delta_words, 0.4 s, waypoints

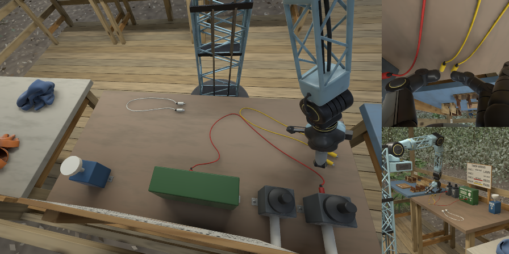R 403 644 230, 39 91 -15, 45 -5 89, 20, tips 0 -23 158, 30 125 157, 0 21 160, -30 125 157. Camera 698, -11 86 50, 99 13 0

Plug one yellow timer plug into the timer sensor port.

R right 19 down 34 near 8 ccw 5 close 1t500499500i500499500m500500500r500500500
